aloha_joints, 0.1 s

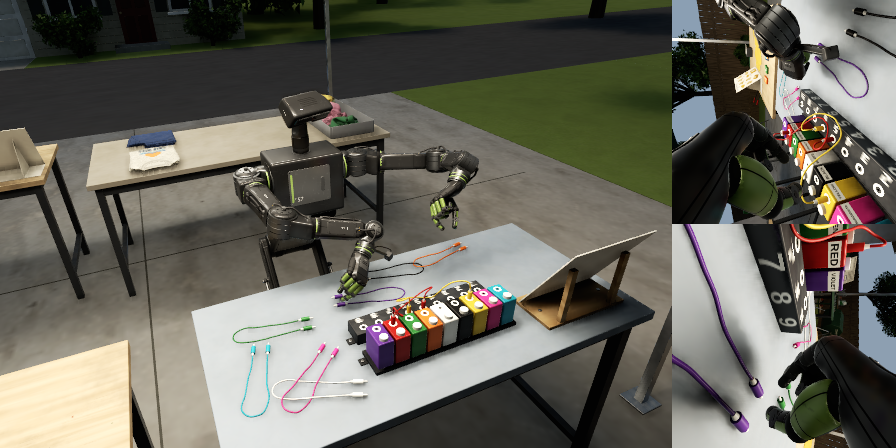R joints 87 -3 -102 75 48 -115 68, 517 -52 44, -13 -70 -71, 98 -19 0, 12, tips 15 28 124, 15 66 125, 7 43 74, -10 40 66, -22 39 59. L joints 91 64 -71 85 122 -64 -99, 570 290 233, 70 -14 -70, 20 98 0, 13, tips 16 -27 124, 15 -67 125, 6 -43 74, -10 -40 66, -21 -39 59. Torso joints 356. Base. Camera 1576 -479 935, -81 32 -49, 39 92 -4
[1.587, 1.116, -1.242, 1.486, 2.135, -1.115, -1.726, 0.14, 0.016, -0.027, 0.124, 0.015, -0.067, 0.125, 0.006, -0.043, 0.074, -0.010, -0.040, 0.066, -0.021, -0.039, 0.059, 1.525, -0.045, -1.781, 1.307, 0.834, -2.000, 1.180, 0.13, 0.015, 0.028, 0.124, 0.015, 0.066, 0.125, 0.007, 0.043, 0.074, -0.010, 0.040, 0.066, -0.022, 0.039, 0.059, 0.356, 0.000, 0.000, 0.000]

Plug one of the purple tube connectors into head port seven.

[1.587, 1.116, -1.242, 1.485, 2.136, -1.115, -1.727, 0.13, 0.016, -0.027, 0.124, 0.015, -0.066, 0.125, 0.006, -0.043, 0.074, -0.010, -0.040, 0.065, -0.021, -0.039, 0.059, 1.504, -0.094, -1.820, 1.224, 0.820, -2.004, 1.143, 0.12, 0.016, 0.028, 0.124, 0.015, 0.066, 0.125, 0.007, 0.043, 0.074, -0.010, 0.040, 0.066, -0.021, 0.039, 0.058, 0.356, 0.000, 0.000, 0.000]
